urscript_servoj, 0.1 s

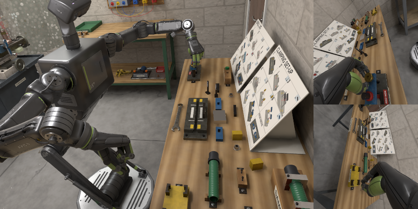R joints 48 85 -26 96 107 -75 -65, 454 -448 202, 35 -20 -91, 40 91 -4, 0, tips 14 37 123, 19 48 125, 6 44 68, -10 41 60, -22 40 55. L joints 73 81 -70 80 119 -73 -62, 447 466 97, 0 -1 -100, -57 82 -1, 18, tips 6 -31 123, 24 -67 125, 6 -60 124, -10 -42 56, -22 -41 51. Torso joints 396. Base. Camera 748 -837 703, -34 77 -54, 94 33 -12
servoj([0.8313, 1.4787, -0.4549, 1.6741, 1.8686, -1.3097, -1.1275]) # right
rq_move(255) # right
set_thumb([0.014, 0.037, 0.123]) # right
set_index([0.019, 0.048, 0.125]) # right
set_middle([0.006, 0.044, 0.068]) # right
set_ring([-0.010, 0.041, 0.060]) # right
set_little([-0.022, 0.040, 0.055]) # right
servoj([1.2674, 1.4211, -1.2177, 1.3935, 2.0829, -1.2753, -1.0771]) # left
rq_move(208) # left
set_thumb([0.006, -0.031, 0.123]) # left
set_index([0.024, -0.067, 0.125]) # left
set_middle([0.006, -0.060, 0.124]) # left
set_ring([-0.010, -0.042, 0.056]) # left
set_little([-0.022, -0.041, 0.051]) # left
set_torso([0.396])
set_base([0.000, 0.000, 0.0000])

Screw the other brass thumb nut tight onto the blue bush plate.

servoj([0.8316, 1.4778, -0.4548, 1.6741, 1.8679, -1.3101, -1.1270]) # right
set_thumb([0.015, 0.040, 0.122]) # right
set_index([0.018, 0.050, 0.125]) # right
set_ring([-0.010, 0.042, 0.061]) # right
set_little([-0.021, 0.040, 0.055]) # right
servoj([1.2616, 1.4383, -1.2201, 1.4235, 2.0732, -1.2511, -1.0218]) # left
rq_move(191) # left
set_thumb([0.007, -0.027, 0.123]) # left
set_index([0.024, -0.072, 0.125]) # left
set_middle([0.006, -0.064, 0.124]) # left
set_ring([-0.010, -0.041, 0.056]) # left
set_little([-0.021, -0.041, 0.052]) # left
set_base([0.000, 0.000, -0.0002])
